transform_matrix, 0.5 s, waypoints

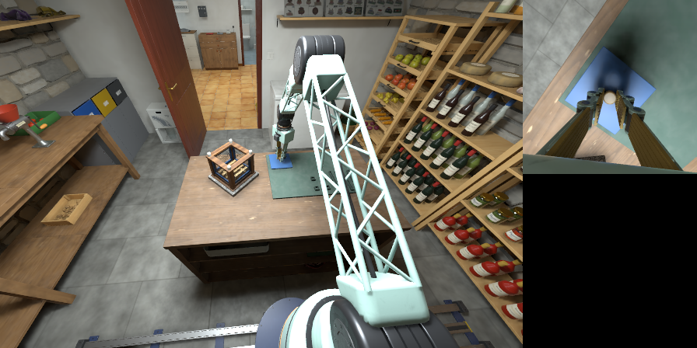R 968 -5 897, 0 0 -100, -86 -51 0, 26. Base. Head -5 47. Camera 59 204 1707, 68 -6 -73, -8 -100 0
matrix: 0.510 -0.860 0.000 0.968 -0.860 -0.510 -0.002 -0.005 0.002 0.001 -1.000 0.897; gripper: 0.026
base: 0.000 0.000 0.000
head: -0.080 0.816

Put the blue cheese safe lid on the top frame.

matrix: 0.537 -0.844 -0.002 0.964 -0.844 -0.537 0.001 0.007 -0.002 0.002 -1.000 0.996; gripper: 0.000
head: -0.082 0.816
